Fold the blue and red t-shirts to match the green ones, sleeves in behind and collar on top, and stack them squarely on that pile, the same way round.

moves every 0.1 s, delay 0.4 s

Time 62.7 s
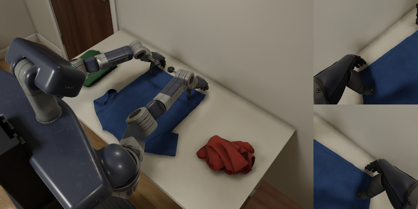C550 R549764492502600503568496573072t515507625i521593627m504595625r487597622l472598606e486713405 L502764532503600502431503428075t516495625i521405625m504403625r487403622l472405607e411716480

R496482494500500499500t500503500i500495500m500496500r500495500 L481491499502514502500t500498500i500505500m500505500r500505500l500503500
R496483494t500503500i500497500m500498500r500496500l500497500 L477493499502514502500t500498500i500503500m500505500r500505500l500503500
R495484494t500501500m500499500l500497499 L475494500503514501500r500503500
R496485494501500500500t500508499i500494499m500497499 L471495502502514501500i500502500m500501500
R496487495501500499500t500502500i500498500m500499500l500499500 L468495502502514502500t501491499i500506500m500503500
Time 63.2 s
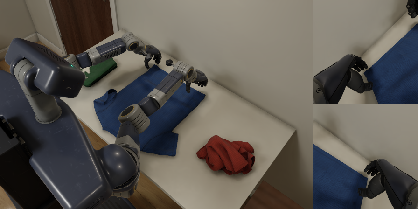C550 R546752489503600503568496573052t515513624i521580625m504580625r487581622l472584610e480711407 L496754532502600505420504440045t515483624i521424625m504422625r487422622l472422609e403713482

R496489495t500508499i500496500m500497500 L464495503503514502500t500497500i500501500m500501500
R496489495501500500500t500497501i500502501m500501501 L461495504503514502500t500492499i500504500m500503500e476499496
R496490495501500500500 L458496504502514502500t499504500i500497500m500499500e476498495
R497492495 L455497505502514502500e477500494
R497493496501500499500t500498500 L453498506502514502500t500505501e479501493
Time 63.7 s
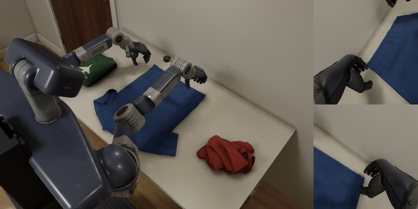C550 R544744487504600504568494573043t515519624i521576625m504577625r487578622l472581609e475711408 L480752534500600510407504464036t515478624i521429625m504426625r487425622l472424610e391715481

R497494497 L453498506503513502500e481500493
R497496497 L456498505502512501500e483498494
R499497497 L459499505502511501500
R499498498 L465499504502509502500
R499499498501500499500 L472499503501506502500
